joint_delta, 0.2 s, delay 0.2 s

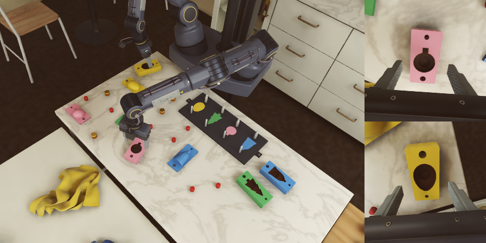R joints 23 17 1 135 -31 36 34, 245 -285 933, -18 10 -98, -48 -87 0, 78. L joints -14 82 21 30 -41 79 -139, 652 -10 932, 0 0 -100, -19 98 0, 78. Torso joints 591. Base. Camera 1134 477 1956, -52 -31 -79, -57 82 5

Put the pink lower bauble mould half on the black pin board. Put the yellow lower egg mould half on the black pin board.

R499507497502495492505500 L500505500497500498497500 B500500500
